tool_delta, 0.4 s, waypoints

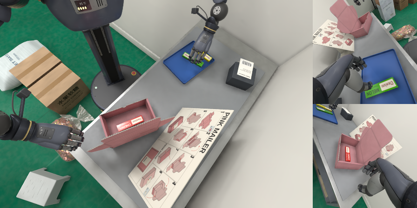R -273 600 87, 9 100 -1, 99 -9 -13, 40, tips 15 19 124, 21 74 125, 4 74 125, -13 75 122, -27 77 109. L 246 668 529, 0 100 0, 48 0 88, 49, tips 15 -15 125, 21 -79 125, 4 -80 125, -13 -79 122, -27 -81 109. Camera 1617, 6 94 34, 100 -7 0

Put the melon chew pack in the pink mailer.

R500500500500500500499t500500500i500500500m500500500l500500500 L498542504500500502501t500500500i500500500m500500500r500500500l500500500
